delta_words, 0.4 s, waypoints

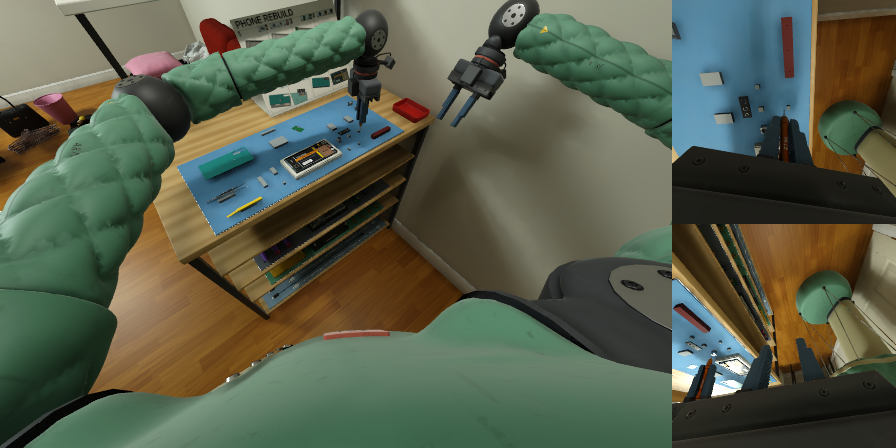R 304 349 572, -40 86 -31, 62 0 -79, 34. L 79 406 672, 0 100 -1, 36 0 -93, 12. Base. Camera 506, 0 83 55, 100 0 0

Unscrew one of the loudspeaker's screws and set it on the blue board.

R right 0 L right 43 away 21 tipaway 1 cw 32 close 12 B500500500
